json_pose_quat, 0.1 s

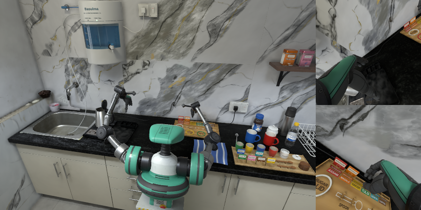R 786 -155 124, 17 -1 -99, 99 1 17, 15, tips 15 32 125, 24 62 126, 7 62 125, -10 41 66, -22 39 59. L 491 365 307, 0 0 -100, -100 0 0, 96, tips 15 12 123, 21 -106 124, 4 -106 125, -13 -107 122, -28 -104 102. Base. Camera -796 -144 1010, 88 18 -45, 20 -98 -1
{"right": {"position": [0.786, -0.155, 0.124], "rotation": [0.062, 0.702, 0.707, 0.056], "gripper": 0.015, "thumb": [0.015, 0.032, 0.125], "index": [0.024, 0.062, 0.126], "middle": [0.007, 0.062, 0.125], "ring": [-0.010, 0.041, 0.066], "little": [-0.022, 0.039, 0.059]}, "left": {"position": [0.491, 0.365, 0.307], "rotation": [0.000, 0.707, -0.707, 0.001], "gripper": 0.096, "thumb": [0.015, 0.012, 0.123], "index": [0.021, -0.106, 0.124], "middle": [0.004, -0.106, 0.125], "ring": [-0.013, -0.107, 0.122], "little": [-0.028, -0.104, 0.102]}, "base": [0.000, 0.000, 0.000]}

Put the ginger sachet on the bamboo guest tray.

{"right": {"position": [0.749, -0.204, 0.123], "rotation": [0.052, 0.705, 0.705, 0.049], "middle": [0.006, 0.062, 0.125], "little": [-0.021, 0.039, 0.059]}, "left": {"position": [0.491, 0.365, 0.308], "rotation": [0.000, 0.707, -0.707, 0.000]}}
